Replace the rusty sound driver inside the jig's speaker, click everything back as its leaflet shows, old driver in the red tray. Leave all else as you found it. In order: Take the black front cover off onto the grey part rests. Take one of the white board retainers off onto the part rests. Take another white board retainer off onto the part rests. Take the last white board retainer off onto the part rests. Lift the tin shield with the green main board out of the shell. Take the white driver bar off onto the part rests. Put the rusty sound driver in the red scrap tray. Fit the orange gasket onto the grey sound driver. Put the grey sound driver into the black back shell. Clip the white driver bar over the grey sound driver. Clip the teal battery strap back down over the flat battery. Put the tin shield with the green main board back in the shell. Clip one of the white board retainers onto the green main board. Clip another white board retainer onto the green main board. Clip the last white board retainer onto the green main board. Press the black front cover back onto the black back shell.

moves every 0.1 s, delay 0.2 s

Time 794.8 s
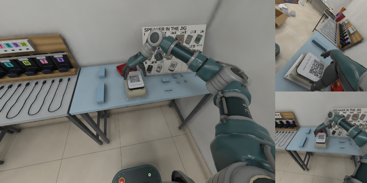C550 R496600361499600501401499483096t515488623i524605624m507606626r490541565l479540559e579567314

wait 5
Rt502502501i500502499
Rt527519503i500506497m500506499r500499503
Rt554548493i501523487m499517496r499505528l501498509
Rt557576473i502532480m498533488r495541553l494516537
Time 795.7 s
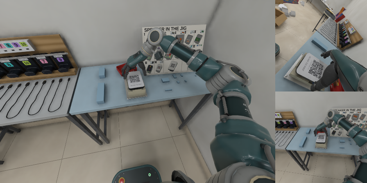C550 R496600361499600501401499484096t516488623i524605624m507606626r490540566l479539560e578566315

Rt526589455i503534474m498537480r492586540l484557541
Rt492573458i502522480m499525485r490598504l479581517
Rt480543473i501509490m499511491r498563484l485568491
Rt489515489i499500499m500503497l494529486
